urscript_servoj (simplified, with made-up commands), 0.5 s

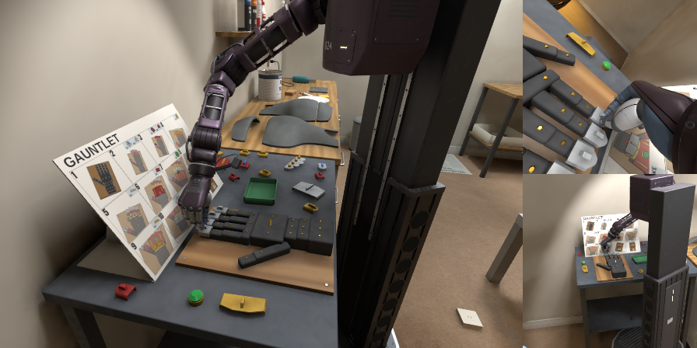R joints 53 27 -101 84 45 -28 18, 434 10 49, -2 -2 -100, 51 86 -3, 0, tips 13 32 105, 14 46 105, 5 37 55, -9 35 48, -18 35 44. Torso joints 833. Base. Camera 465 569 478, -27 -84 -47, -95 30 2
servoj([0.9245, 0.4648, -1.7550, 1.4662, 0.7864, -0.4850, 0.3149])
rq_move(255)
set_thumb([0.013, 0.032, 0.105])
set_index([0.014, 0.046, 0.105])
set_middle([0.005, 0.037, 0.055])
set_ring([-0.009, 0.035, 0.048])
set_little([-0.018, 0.035, 0.044])
set_torso([0.833])
set_base([0.000, 0.000, 0.0000])

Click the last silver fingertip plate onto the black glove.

servoj([0.9043, 0.4349, -1.7693, 1.3953, 0.8026, -0.4449, 0.2885])
rq_move(254)
set_thumb([0.014, 0.039, 0.102])
set_index([0.015, 0.040, 0.103])
set_ring([-0.009, 0.035, 0.049])
